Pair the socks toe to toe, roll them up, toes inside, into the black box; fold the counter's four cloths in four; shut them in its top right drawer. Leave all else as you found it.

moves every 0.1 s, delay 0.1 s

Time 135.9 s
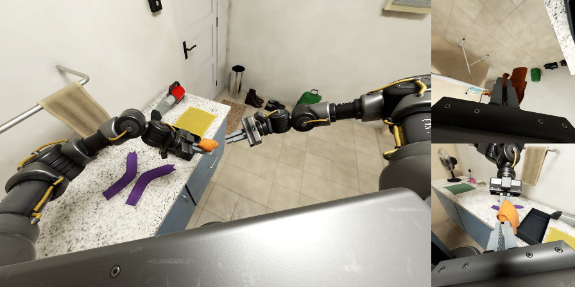C555 R513617335408534483472471592007e624555321 L489632331569571513482500598006e389590291 E490555

hold
hold
hold
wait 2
E510499
E535497
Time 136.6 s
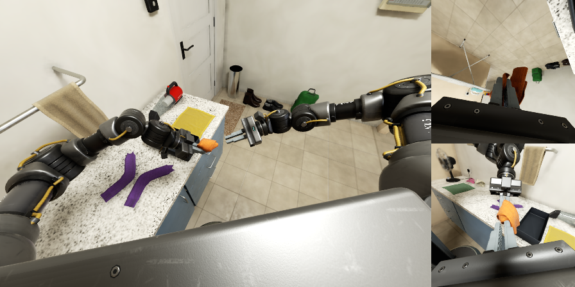C555 R513617335408534483472471592007e624555320 L489632331569571513482500598006e389590291 E490555

E568494
E596491
E607490
E600491
E573494
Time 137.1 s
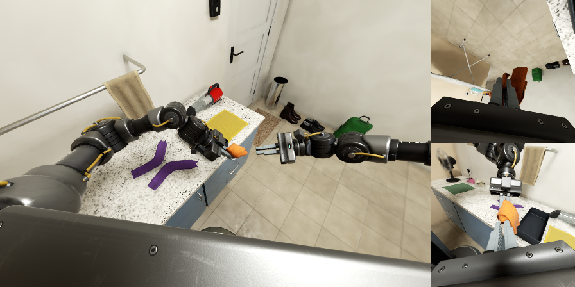C553 R549617324408534516506471595007e648556272 L526632329569571488517500599006e418591327 E510553

hold
hold
hold
hold
hold
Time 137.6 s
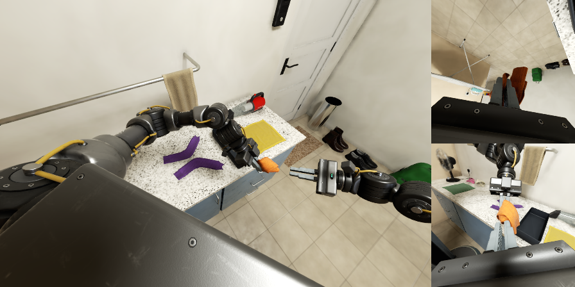C552 R571618309415534539530471591007e654556234 L550633319564571471541500591006e445591345 E525552

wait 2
L497501509500496501500
L494503517500492503500
L493504522500490504500
L493504523500489504500
L492505524500488504500
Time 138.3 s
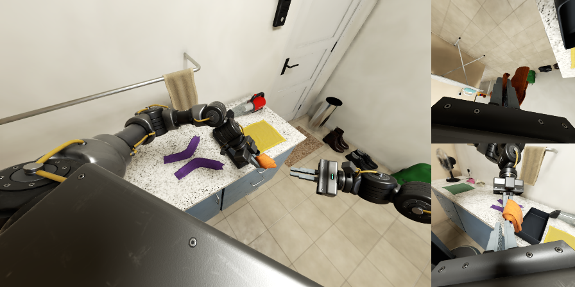C552 R571618309415534539530471591007e654556234 L548634325564573477532501595006e443590345 E525552

L491505525500488504500
L491505526500487504500
L490505527500487505500
L489505530500486505500
L489505532500485505500
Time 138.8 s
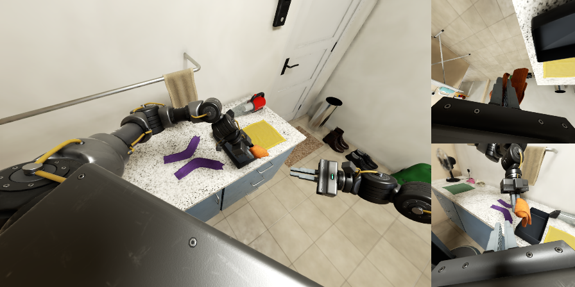C552 R571618309415534539530471591007e654556234 L544637339562578491510503599006e440589346 E525552

L489506532500484505500
L489506533500484506500
L488506534500483506500
L488508533500483506500
L490517528500485505500
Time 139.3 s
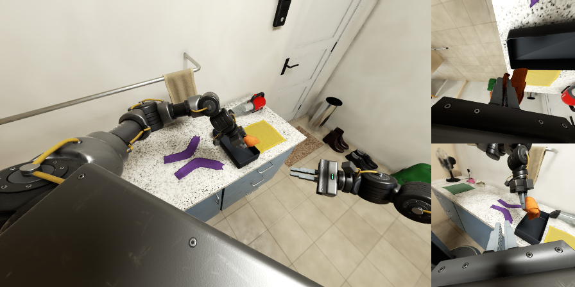C552 R571618309415534539530471591007e655556234 L538640357554584507481504598005e439586347 E525552

L492525524500487505500
L493529520500487504500
L494529519501488504500
L495529516501490504500
L496528512500493503500e507508496
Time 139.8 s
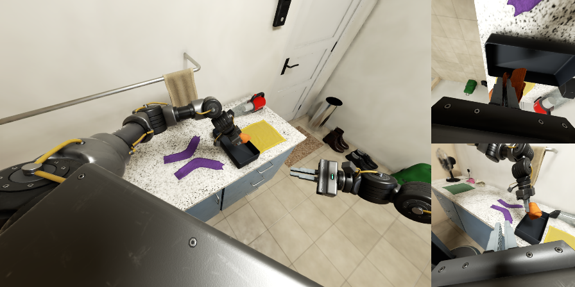C552 R571618309415534539530471591007e654556234 L533652369543588519457501590005e443589345 E525552

L498527506500496501500e503509495
L499527502e501511494
L499526501
L499524501
L499523501
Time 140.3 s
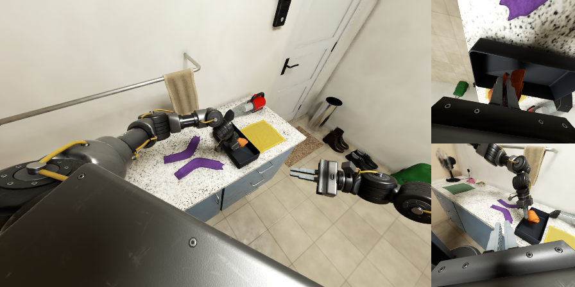C552 R571618309415534539530471591007e654556234 L532667373540589522451500587005e445595343 E525552

L499522501
L500515505500499501500
L501509508499499502500
L501506512499499503500
L501507513499498503500
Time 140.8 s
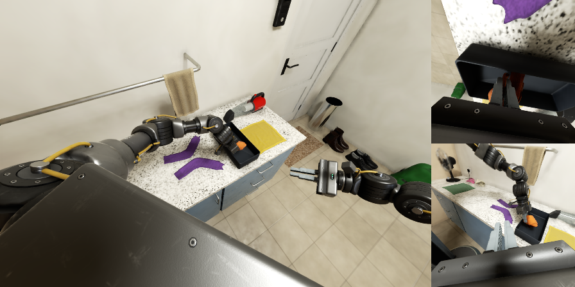C552 R571618309415534539530471591007e655556234 L532677375538590521451500587005e448598341 E525552

L502507515498498503500
L501508516498498504500
L500508517
L500509517
L499508517500499501500
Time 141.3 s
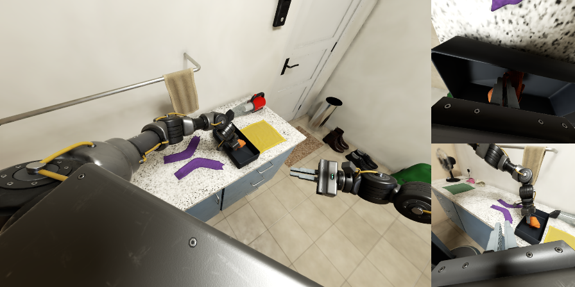C552 R571618309415534539530471591007e654556234 L532681383533592519448500586005e459596341 E525552

L498508517
L499508516
L499507515
L499506513
L499505511
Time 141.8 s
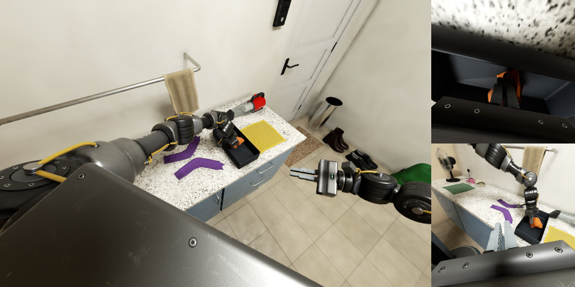C552 R571618309415534539530471591007e654556234 L532686392532593519448500585005e470594339 E525552

L500503506
L500501502
hold
hold
hold
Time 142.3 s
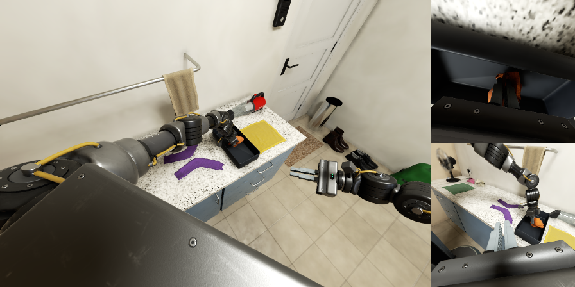C552 R571618309415534539530471591007e655556234 L532687395532593520448500585005e477593337 E525552

hold
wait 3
L500501500503500502500
L500501499506500505500
L501502498508500506500
L501502498509499507500
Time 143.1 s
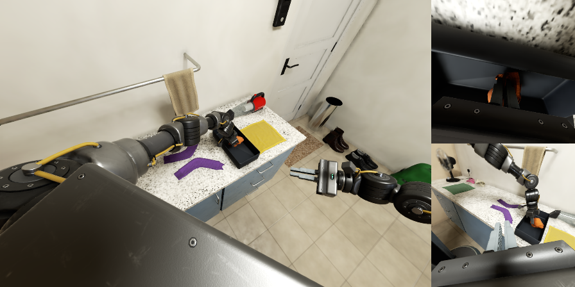C552 R571618309415534539530471591007e654556234 L532687395529593523448495585005e475594338 E525552

L501502498510499508500
L502501498511499508500
L502502497512500509500
L501502497512500510500
L501501497512499509500
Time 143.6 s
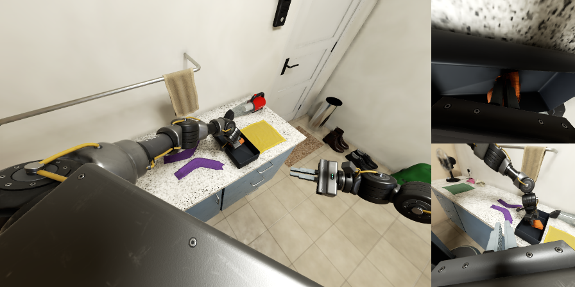C552 R571618309415534539530471591007e654556234 L533688394515590541450471582005e473597336 E525552

L501501498511499509500
L501501498510499508500
L501501498510499508500e515502492
L501501498509500507500
L501499498508500506500
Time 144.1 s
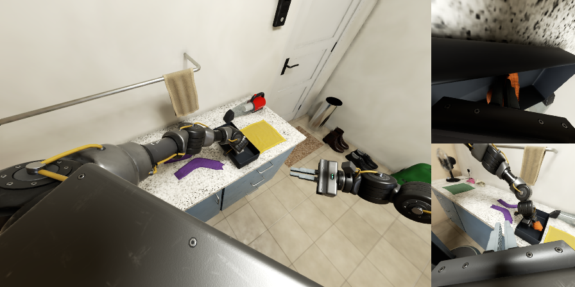C552 R571618309415534539530471591007e654556234 L533689392500582557455449573005e480599332 E525552

hold
hold
hold
hold
hold
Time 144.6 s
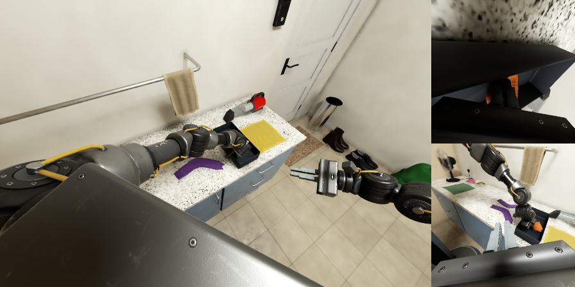C552 R571618309415534539530471591007e655556234 L533689392496578563458442569005e482600331 E525552

hold
L500500500
hold
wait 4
L501499498501500501525
L502497497
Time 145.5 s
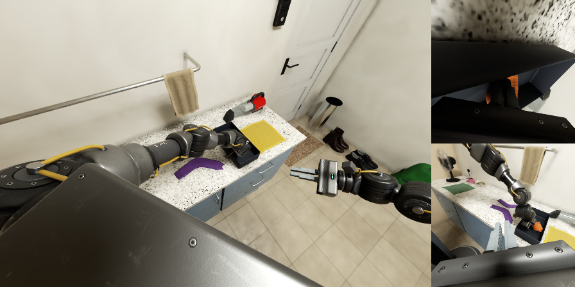C552 R571618309415534539530471591007e654556234 L533689392496578563458442569005e482600331 E525552

L503497496500500500500
L502497496
L501498497
hold
hold
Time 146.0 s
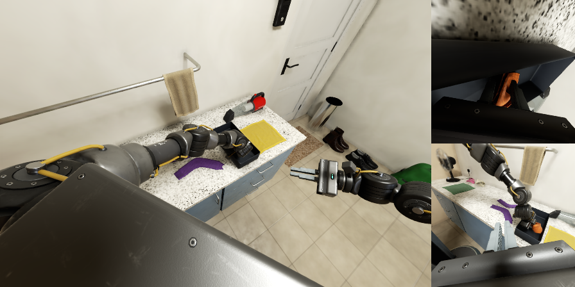C552 R571618309415534539530471591007e654556234 L534688390496577563458441569030e482600331 E525552

hold
hold
hold
hold
L500496496
L500491493
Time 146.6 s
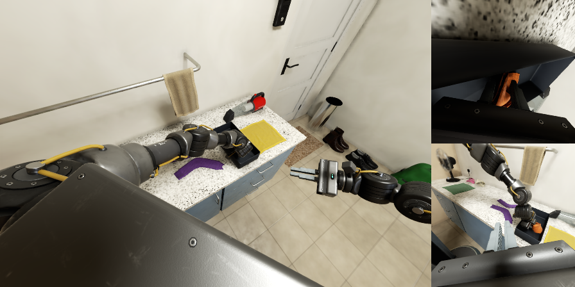C552 R571618309415534539530471591007e654556234 L534688390496577563458441569030e482600331 E525552

L500488491
L500487490
L500487488
L501485488
L500484487498501497500
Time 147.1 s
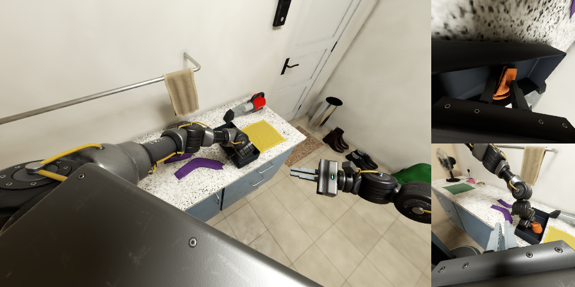C552 R571618309415534539530471591007e655556234 L535681384496577563458441569030e477599334 E525552

L498483488497502494500e478496510
L497484489496502492500
L497484489496502492500
L497485490496503493500
L498486491496503494500
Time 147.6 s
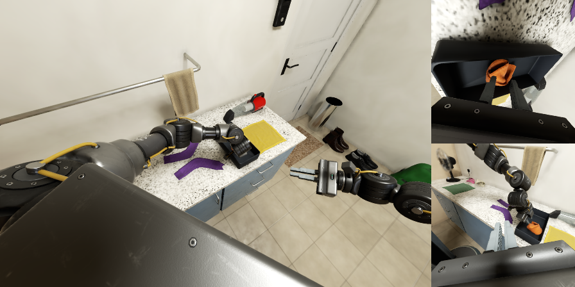C552 R571618309415534539530471591007e655556234 L534672378507581559454450574030e466598338 E525552

L499487492497502494500
L499489493497501495500
L499494496498501497500
hold
L500500499
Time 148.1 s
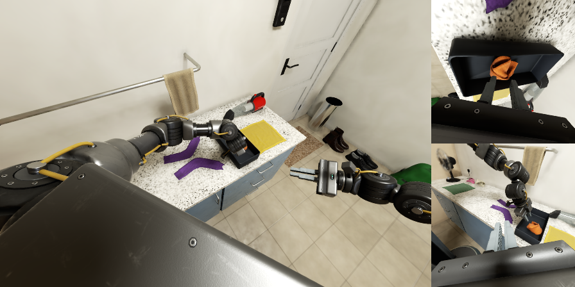C552 R571618309415534539530471591007e655556234 L533667375516582555453458577030e458598340 E525552

hold
hold
L492499499498496499506
L484498498496492497500
L480498498495491497500
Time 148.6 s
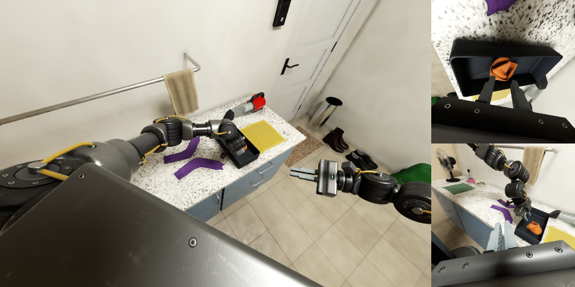C552 R571618309415534539530471591007e654556234 L531667374515583554450460576036e457598340 E525552

L479498498495491497500e489502500
L480498498494490497500
L480497498494490497500
L479497497494490497500
L478497497494490497500
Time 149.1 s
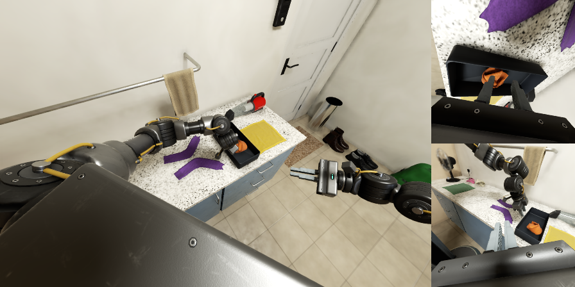C552 R571618309415534539530471591007e654556234 L519665373511588547433472569036e449600339 E525552

L476498497494489497500e487496503
L476497497493488496500e486490506
L475496497493488496500e484486508
L474497497493488496500e482487507
L473497497492487496500e480486507
